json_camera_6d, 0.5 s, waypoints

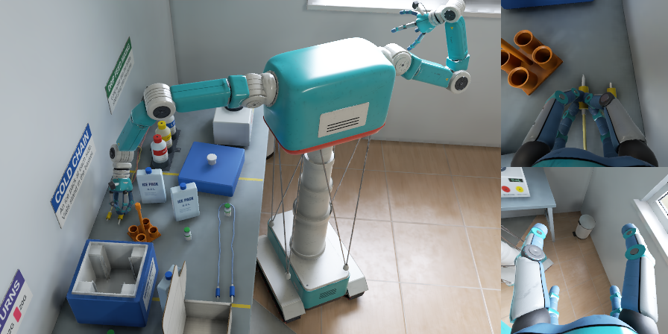R 617 -542 2078, -56 13 82, 80 -16 57, 126, tips 0 -73 123, 72 0 123, 0 72 123, -72 0 123. L -473 163 1906, -4 100 8, -78 2 -62, 6, tips 0 3 121, 7 0 121, 0 -17 122, -14 0 121. Base. Camera 1485, 0 -71 -70
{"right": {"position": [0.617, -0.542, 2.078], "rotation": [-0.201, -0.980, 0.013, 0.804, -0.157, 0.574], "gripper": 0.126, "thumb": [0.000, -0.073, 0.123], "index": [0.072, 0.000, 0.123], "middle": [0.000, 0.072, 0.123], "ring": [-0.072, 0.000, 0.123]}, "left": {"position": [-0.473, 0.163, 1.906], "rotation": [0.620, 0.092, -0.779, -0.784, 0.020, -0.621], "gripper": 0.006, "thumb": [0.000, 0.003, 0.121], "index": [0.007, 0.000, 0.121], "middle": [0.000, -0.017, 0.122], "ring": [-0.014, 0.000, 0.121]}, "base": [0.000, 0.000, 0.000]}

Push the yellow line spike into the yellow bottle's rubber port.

{"right": {"position": [0.617, -0.542, 2.078], "rotation": [-0.200, -0.980, 0.013, 0.803, -0.157, 0.575], "gripper": 0.126, "thumb": [0.000, -0.073, 0.123], "index": [0.072, 0.000, 0.123], "middle": [0.000, 0.072, 0.123], "ring": [-0.072, 0.000, 0.123]}, "left": {"position": [-0.473, 0.146, 1.891], "rotation": [0.621, 0.090, -0.779, -0.782, 0.014, -0.623], "gripper": 0.000, "thumb": [0.000, -0.009, 0.114], "index": [-0.011, 0.000, 0.109], "middle": [0.000, 0.003, 0.111], "ring": [0.004, 0.000, 0.111]}, "base": [0.000, 0.000, 0.001]}
